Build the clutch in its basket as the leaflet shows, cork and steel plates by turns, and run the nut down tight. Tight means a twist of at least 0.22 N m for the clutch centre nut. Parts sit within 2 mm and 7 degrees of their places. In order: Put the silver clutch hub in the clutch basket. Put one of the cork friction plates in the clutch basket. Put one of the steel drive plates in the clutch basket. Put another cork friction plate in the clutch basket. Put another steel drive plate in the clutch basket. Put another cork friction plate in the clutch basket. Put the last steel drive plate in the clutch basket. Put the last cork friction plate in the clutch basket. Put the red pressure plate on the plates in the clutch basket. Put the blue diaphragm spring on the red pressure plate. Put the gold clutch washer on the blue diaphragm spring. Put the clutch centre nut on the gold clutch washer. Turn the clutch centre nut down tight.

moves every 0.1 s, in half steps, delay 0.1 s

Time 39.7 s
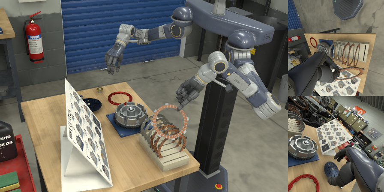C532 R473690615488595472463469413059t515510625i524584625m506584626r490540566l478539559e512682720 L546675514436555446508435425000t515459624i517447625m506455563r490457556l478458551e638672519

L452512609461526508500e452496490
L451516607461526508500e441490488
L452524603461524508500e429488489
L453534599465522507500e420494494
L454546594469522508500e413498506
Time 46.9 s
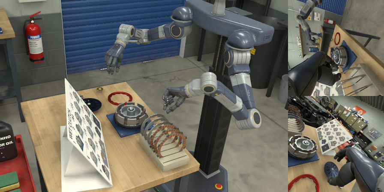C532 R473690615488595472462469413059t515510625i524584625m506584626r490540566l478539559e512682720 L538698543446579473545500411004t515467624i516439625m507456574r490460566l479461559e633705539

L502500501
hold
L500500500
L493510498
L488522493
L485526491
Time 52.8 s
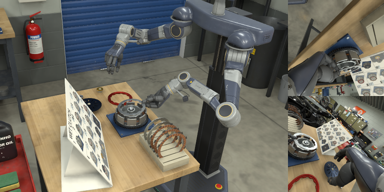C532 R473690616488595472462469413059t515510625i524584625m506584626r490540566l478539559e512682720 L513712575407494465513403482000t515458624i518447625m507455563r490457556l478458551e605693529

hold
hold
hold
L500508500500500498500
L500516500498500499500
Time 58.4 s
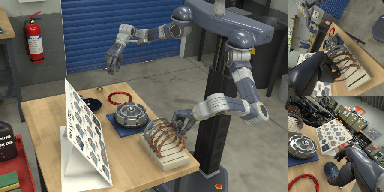C532 R473690615488595472463469413059t515510625i524584625m506584626r490540566l478539559e512682720 L549701503465592483545500411000t515461625i517446626m506457574r490460566l478460559e631687524

Lt502481492i503519492m501500497r500500497l501500497
Lt502479491i504521491
Li503521490m500500497r500500497
Lm500500497r500500497l500500498
Lm500500497l500500498
Lm500500497r500500497l500500498
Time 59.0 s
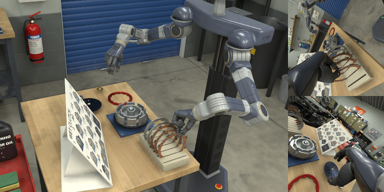C532 R473690615488595472462469413059t515510625i524584625m506584626r490540566l478539559e512682720 L549701503465592483545500411000t515460624i517447625m507457570r490460562l479460556e631687524

L501498504m500500497l500499498
Lt502480491m500500497r500499497l500499498
hold
Lm500500497r500499498l500499498
hold
L502494501
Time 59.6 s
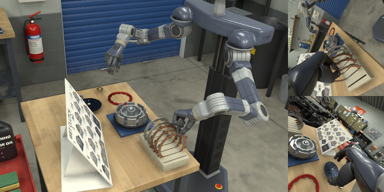C532 R473690615488595472463469413059t515510625i524584625m506584626r490540566l478539559e512682720 L549701504465592483545500411000t515460624i517447625m507456564r490459557l478459552e631687524

L502486501m500498499r499499499
L502472501
L502454501e496472485
L503446503492506502500e497466482
L503446505478514504500
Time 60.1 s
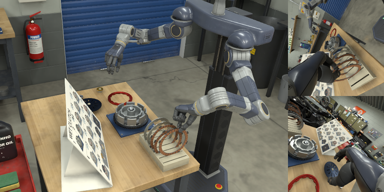C532 R473690615488595472463469413059t515510625i524584625m506584626r490540566l478539559e512682720 L549693503465592482545500411000t515460624i517447625m507455563r490458556l478459551e631684522

L504448509467520507500
L507452511459524508500t505480492i503520491r500499499
L509456512456526507500
L507456513454528508500
L502462522455528509500
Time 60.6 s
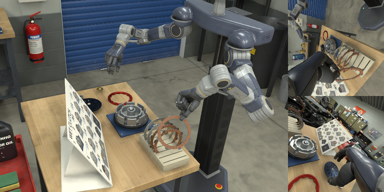C532 R473690615488595472463469413059t515510625i524584625m506584626r490540566l478539559e512682720 L550680505454579461526470408000t514459624i516447625m507455563r490457556l478459551e632677519

L491474539457528509500e508490498
L479488561456528507500e501496498
L466500583454528508500e489504499
L456506596455528509500e475506498
L455510600455528509500e466500494
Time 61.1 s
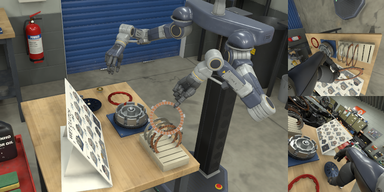C532 R473690615488595472463469413059t515510625i524584625m506584626r490540566l478539559e512682720 L543675519436555446507434425000t514459624i516447625m507455563r490457556l478459551e633675519

L457514600457528509500
L457520598459528508500
L456530594461526508500
L457540591465522507500
L456552588469520506500
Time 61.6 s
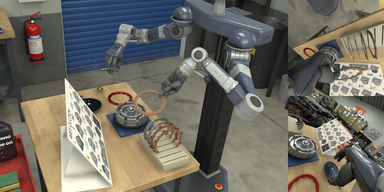C532 R473690615488595472462469413059t515510625i524584625m506584626r490540566l478539559e511682720 L531679543420530447499412453000t514459624i516447625m507455563r490457556l478459551e620674517

L455562584470518506500
L459566581474518505500
L460568578477516506500
L465570567481512505500
L474570550488508503500
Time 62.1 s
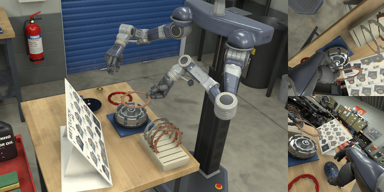C532 R473690616488595472462469413059t515510625i524584625m506584626r490540566l478539559e511682720 L517697568410511457498402480000t514459624i516447625m507455563r490457556l478459551e598677522

L483558531
L492540518
L498520509
hold
L502500500
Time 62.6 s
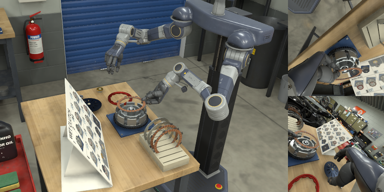C532 R473690616488595472462469413059t515510625i524584625m506584626r490540566l478539559e512682720 L513709575410508458498401484000t514459624i516447625m507455563r490457556l478459551e591683528

L502500500
hold
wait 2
L503498497
hold
Lt506480492
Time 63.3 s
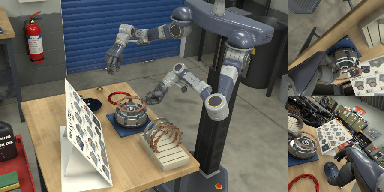C532 R473690616488595472462469413059t515510625i524584625m506584626r490540566l478539559e512682720 L513709575409509458498401483000t514459624i516447625m507455563r490457556l478459551e591683528

hold
hold
L502512501504498499500
L502522501509498496500
L502522501
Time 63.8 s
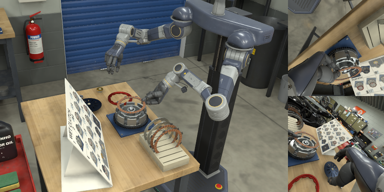C532 R473690616488595472462469413059t515510625i524584625m506584626r490540566l478539559e512682720 L513710575410510458498402482000t515460624i516447625m507455563r490457556l478459551e591683528

L502514501
hold
hold
hold
L504506501496500499500
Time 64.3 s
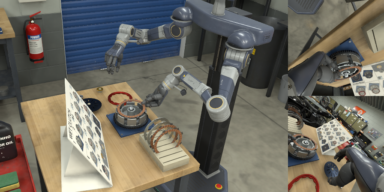C532 R473690616488595472462469413059t515510625i524584625m506584626r490540566l478539559e512682720 L513713575410512458496402479000t515460624i516447625m507455563r490457556l478459551e592684528

L504512501489500499500
L502514500489500499500
L502514500494502500500
L502516501496502501500
L502516500
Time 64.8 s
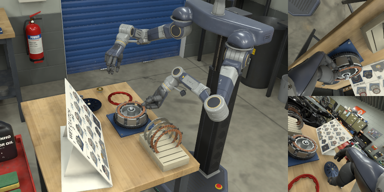C532 R473690616488595472462469413059t515510625i524584625m506584626r490540566l478539559e512682720 L513717575410511458495401486000t515460624i516447625m507455563r490457556l478459551e591685529

L502520500
L501520498
L502514500
L502506500501500498500
Li504518492
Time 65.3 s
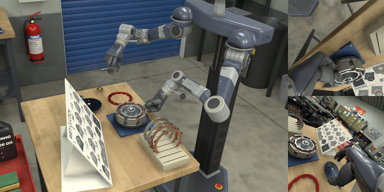C532 R473690616488595472463469413059t515510625i524584625m506584626r490540566l478539559e512682720 L513721575410510458496401487000t515461624i517448625m507455563r490457556l478459551e592686529

hold
Lt504484494i503513494
L502500500t501494498i501505498
L504498499t500501500i500499500
L517496504t500502500i499498500
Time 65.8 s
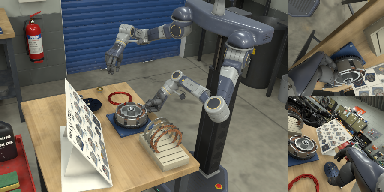C532 R473690616488595472463469413059t515510625i524584625m506584626r490540566l478539559e512682720 L513721575410511458495401486000t516461624i517448625m507455563r490457556l478459551e591686529

L532492512502498501500t501500500i499500500
L543468516511494501500t501500500i500499500
L548438508519488501500t500503500i499497500
L548418496529484501500t499505500i499493500m500502504r500500503l500500503
L545412480539480498500i499493500m500501504r500501504l500501503
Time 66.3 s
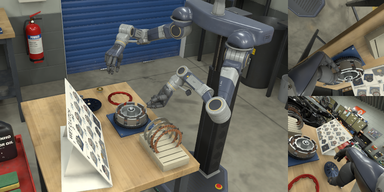C532 R473690616488595472462469413059t515510625i524584625m506584626r490540566l478539559e512682720 L521714577412514455496403478000t516463625i516446625m507454563r490457556l478459551e594687529

L538420461545476499500m500500506r500502507l501502506
L532432448548474500500t500501500m500500503r500501504l500501503
L530440441549474500500m500502505r500499504l500500503
L530446439549474500500m500502504r500500502l500500502
L528454441549472500500r500500502
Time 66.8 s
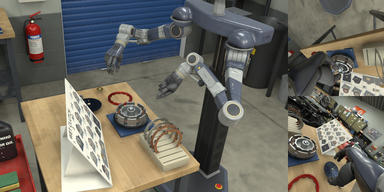C532 R473690616488595472463469413059t515510625i524584625m506584626r490540566l478539559e512682720 L532695567423536448503420440005t515467625i516439625m507456569r490459563l478460557e608689526

L527466444549472500500m499500502
L525478444550474502500r500501501l501500501
L523490445549474500500m500499502r500501501
L523502447549474500500
L522512449549474500500m500499501r500500501l500501501
